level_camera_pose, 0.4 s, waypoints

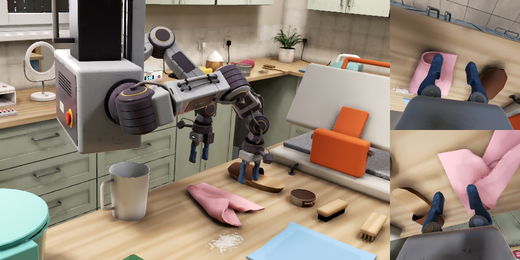R 202 581 1327, -5 100 -1, -76 -5 -64, 44. L 47 577 1469, -5 100 -4, 71 6 70, 44. Base. Camera 671, 2 31 95, 100 -6 0
R551645582495600499424495436044 L512644617495600496571506570044 B500500500

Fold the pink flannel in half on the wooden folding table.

R558650575495600495434493426044 L519651610496600495567507574044
